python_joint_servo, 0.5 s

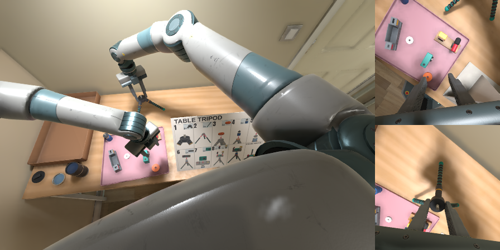R joints 86 -3 -127 45 -62 67 31, 715 -5 962, -11 -2 -99, 18 -98 0, 40. L joints 85 15 -122 125 60 -67 148, 400 32 960, 7 -3 -100, 49 -87 6, 57. Torso joints 904. Base. Camera 119 -24 1611, 44 -20 -87, -40 -92 0
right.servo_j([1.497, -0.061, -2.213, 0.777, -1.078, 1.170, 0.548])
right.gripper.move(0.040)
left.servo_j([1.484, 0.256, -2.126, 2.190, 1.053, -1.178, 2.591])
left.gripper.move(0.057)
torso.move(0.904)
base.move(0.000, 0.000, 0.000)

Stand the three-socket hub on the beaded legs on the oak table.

right.servo_j([1.461, -0.077, -2.189, 0.732, -1.119, 1.186, 0.531])
right.gripper.move(0.031)
left.servo_j([1.254, 0.282, -2.202, 2.070, 0.896, -1.147, 2.418])
